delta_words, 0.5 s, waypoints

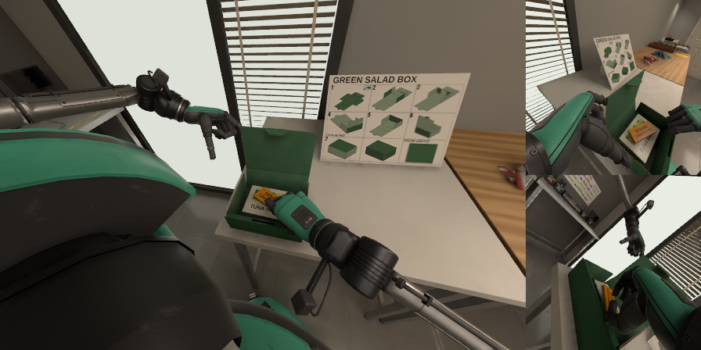R 15 388 231, -22 83 50, -61 -53 60, 2, tips 18 34 103, 19 58 107, 6 43 74, -10 40 66, -22 39 60. L -104 282 390, 46 73 -50, -74 1 -67, 72, tips 15 12 123, 15 -107 123, 6 -44 74, -10 -40 66, -21 -39 59. Base. Head 41 42. Camera 1335, -4 72 69, 100 6 0

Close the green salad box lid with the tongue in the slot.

R right 2 down 10 away 2 tipaway 1 tipleft 1 open 8t500492503i500500501m500500500r500500500l500500500 L left 5 up 6 near 19 cw 3 close 1t500500500i501502501m500500499r500500499l500500499 B500500500 E499500
